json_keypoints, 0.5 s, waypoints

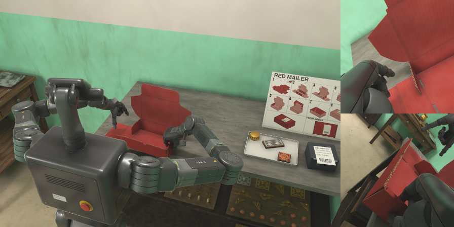R 480 -142 884, 14 8 -99, 3 100 9, 0, tips 16 35 124, 16 55 124, 7 45 62, -10 43 56, -22 42 51. L 520 139 957, -3 -21 -98, -99 12 0, 72, tips 15 13 123, 15 -106 124, 6 -43 74, -10 -40 66, -21 -39 60. Base. Camera -594 -537 1944, 75 28 -60, 33 -95 -3
{"right": {"points": [462.5, -151.8, 1002.5, 479.5, -151.6, 883.3, 480.2, -131.7, 885.1], "thumb": [15.5, 35.0, 123.9], "index": [16.5, 54.6, 123.7], "middle": [6.7, 45.1, 61.8], "ring": [-10.3, 43.2, 55.7], "little": [-22.1, 42.0, 50.7]}, "left": {"points": [523.5, 163.8, 1074.8, 474.2, 144.1, 957.7, 565.8, 133.3, 957.3], "thumb": [15.0, 12.6, 122.7], "index": [14.9, -106.0, 123.6], "middle": [6.4, -43.4, 74.1], "ring": [-9.6, -39.9, 65.7], "little": [-21.5, -39.4, 59.7]}, "base": [0.0, 0.0, 0.000]}

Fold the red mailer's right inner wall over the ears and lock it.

{"right": {"points": [462.8, -151.2, 1001.6, 479.6, -150.9, 882.4, 480.2, -130.9, 884.2], "thumb": [16.9, 50.1, 118.6], "index": [18.4, 43.3, 119.2], "middle": [6.6, 45.0, 63.0], "ring": [-10.6, 42.6, 55.6], "little": [-21.4, 41.2, 51.5]}, "left": {"points": [589.5, 213.9, 1011.8, 529.1, 207.8, 898.5, 619.0, 189.6, 889.1], "thumb": [15.1, 12.6, 122.8], "index": [15.0, -105.8, 123.4], "middle": [6.4, -43.3, 74.2], "ring": [-9.7, -39.8, 65.6], "little": [-21.3, -39.5, 59.7]}, "base": [0.0, 0.1, 0.000]}
